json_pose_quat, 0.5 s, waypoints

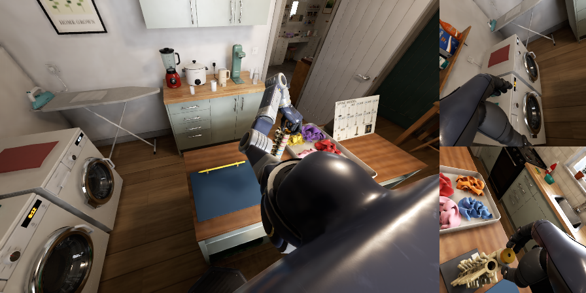R 313 -679 1173, 0 0 -100, -97 -25 0, 30, tips 15 25 124, 24 70 125, 6 69 125, -10 41 62, -21 39 57. L 494 347 1363, 0 0 -100, -100 0 0, 96, tips 15 12 123, 21 -106 124, 4 -106 125, -13 -107 122, -28 -104 102. Base. Head -40 45. Camera 94 -53 1626, 54 -46 -70, -64 -76 0
{"right": {"position": [0.313, -0.679, 1.173], "rotation": [0.001, 0.790, -0.613, -0.001], "gripper": 0.030, "thumb": [0.015, 0.025, 0.124], "index": [0.024, 0.070, 0.125], "middle": [0.006, 0.069, 0.125], "ring": [-0.010, 0.041, 0.062], "little": [-0.021, 0.039, 0.057]}, "left": {"position": [0.494, 0.347, 1.363], "rotation": [0.001, 0.707, -0.707, 0.000], "gripper": 0.096, "thumb": [0.015, 0.012, 0.123], "index": [0.021, -0.106, 0.124], "middle": [0.004, -0.106, 0.125], "ring": [-0.013, -0.107, 0.122], "little": [-0.028, -0.104, 0.102]}, "base": [0.000, 0.000, 0.000], "head": [-0.700, 0.779]}

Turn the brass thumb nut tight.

{"right": {"position": [0.312, -0.680, 1.173], "rotation": [0.001, 0.883, -0.470, 0.002], "index": [0.023, 0.070, 0.125], "ring": [-0.010, 0.041, 0.065], "little": [-0.021, 0.039, 0.059]}, "left": {"position": [0.494, 0.348, 1.363]}, "head": [-0.699, 0.779]}
